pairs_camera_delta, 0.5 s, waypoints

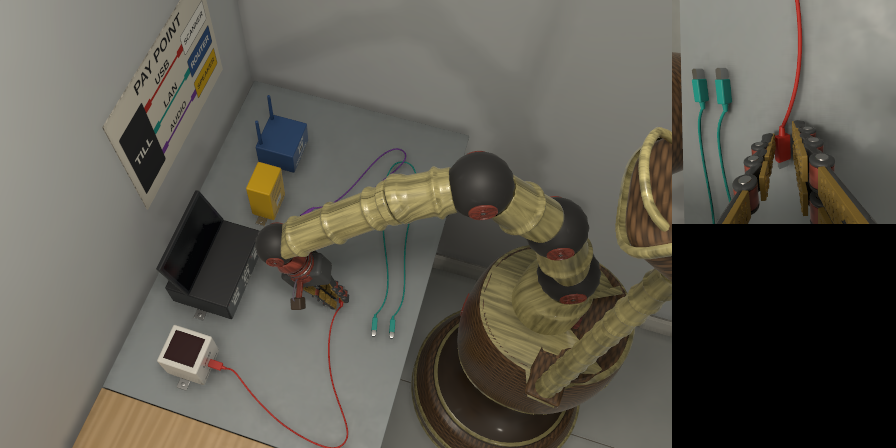R 3 166 1473, 43 45 78, -90 14 41, 18. Camera 1408, -1 -47 -88

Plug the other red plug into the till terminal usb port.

position x=+12 y=+3 z=+4 rotation rx=+1.3 ry=-13.0 rz=+6.7 grip=-1
